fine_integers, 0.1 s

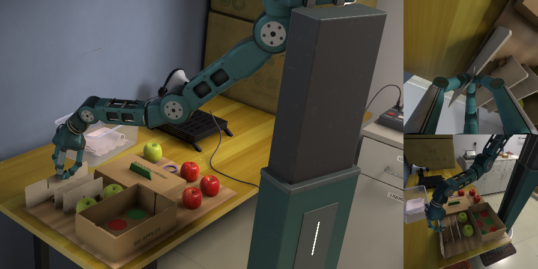R 497 401 811, -7 23 -97, -95 -30 0, 0, tips 0 -11 152, 6 3 152, -6 4 152. Base. Camera -961 928 1714, 74 -52 -44, -54 -84 9
49748,40129,81060,-24066,17654,2904,0,0,-1083,15237,585,338,15162,-616,356,15174,0,0,0

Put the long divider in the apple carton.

49765,40136,82286,-24062,17650,2903,3435,0,1861,13190,-2457,-1458,12275,2575,-1539,12183,-1,0,2
